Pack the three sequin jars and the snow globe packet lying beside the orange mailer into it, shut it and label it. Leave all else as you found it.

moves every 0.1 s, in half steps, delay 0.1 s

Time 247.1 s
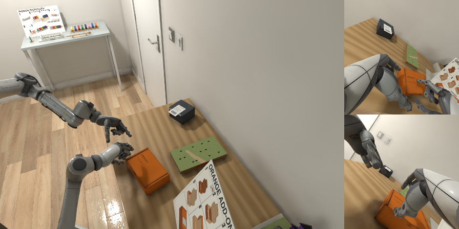C541 R440698410542584536563445555038t512513634i516588635m506547580r489544571e402693293 L429691434545536418425466444067t509506634i516393636m507453580r489457571e306644485

hold
hold
R500498497
hold
hold
R500498497
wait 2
L511498508510498498500t500501499i500498499
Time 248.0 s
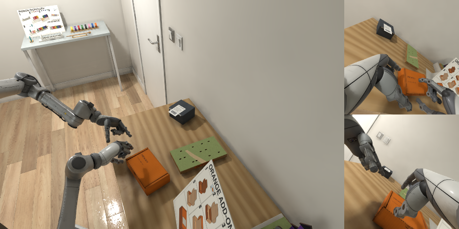C541 R440696410542584536563445555038t512513634i516588635m506547580r489544571e402692294 L429691434545536418425466444067t509506634i516393636m507453580r489457571e306644485

L526496522523496497500t501498500i500501500
L536494532532494498500t501494500i500505500
L543494536535492498500t502491500i500506499
L545494537538492498500t502490500e543494505
L546496539538492498500t502491500i500502498e545494505
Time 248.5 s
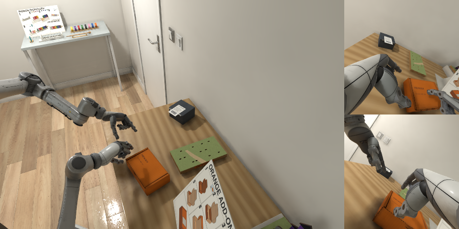C541 R440696410542584536563445555038t512513634i516588635m506547580r489544571e402692294 L438691442549554431427482434055t511498634i516401637m507453580r489457571e311644485

L546496539538492498500t502490500i500504499
L545496537538492498500t502490500i500507500
L545494537540492496500t502490500i500510500
L546496536540492496500t502490500i500511500
L547498537538492498500t502491500i500511500e547506492
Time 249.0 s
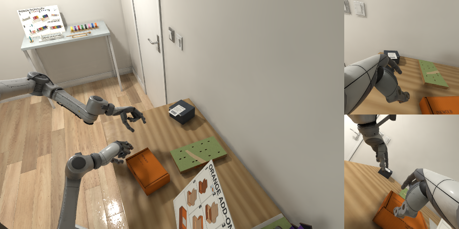C541 R440696410542584536563445555038t512513634i516588635m506547580r489544571e402693294 L451692455554573458431509428035t513483634i516410636m507453580r489457571e322644486

L546498536537494496500t501492500i500511500e548506491
L546496539538494498500t501493500i500511500e548510488
L545498537538492498500t501494500i500505500e549514483
L546500536540492496500t500498500i499505500e549516481
L546500536538492495500t500501500i500502500e549516478
